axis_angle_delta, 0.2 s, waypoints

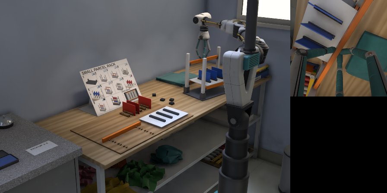R 610 -635 235, -3 0 -100, 97 -22 -2, 6, tips 0 -14 199, 5 6 197, -3 6 197. Base. Camera -751 1661 945, 60 -72 -36, -77 -64 0

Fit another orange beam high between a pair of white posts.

position: 0.0 0.0 0.0; gripper: 0.5; thumb: 0.0 1.8 -0.6; index: -1.3 -1.2 -0.7; middle: 1.3 -1.2 -0.8
base: 0.0 0.0 0.0
